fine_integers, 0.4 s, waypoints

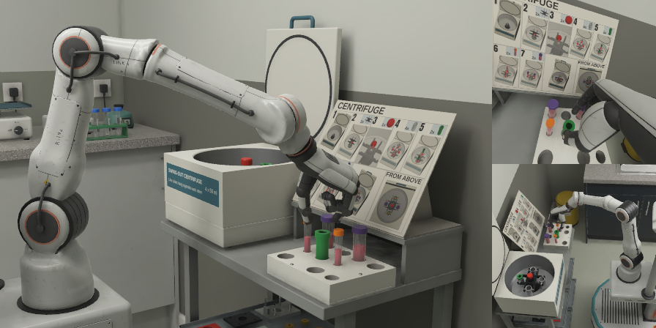R 583 -255 143, 12 32 -94, 93 -37 -1, 25, tips 21 34 177, 21 100 178, 9 61 106, -14 57 94, -30 56 85. Base. Camera -341 -1316 531, 55 81 -19, 83 -56 0
58320,-25547,14350,-24065,-16304,-4225,2546,2147,3371,17656,2143,9963,17763,890,6132,10556,-1394,5677,9386,-2985,5581,8478,0,0,0

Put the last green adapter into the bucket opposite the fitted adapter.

58486,-25659,12950,-24101,-16265,-4268,2544,2163,3355,17657,2193,9947,17850,863,6145,10494,-1406,5671,9318,-2948,5586,8494,44,0,0
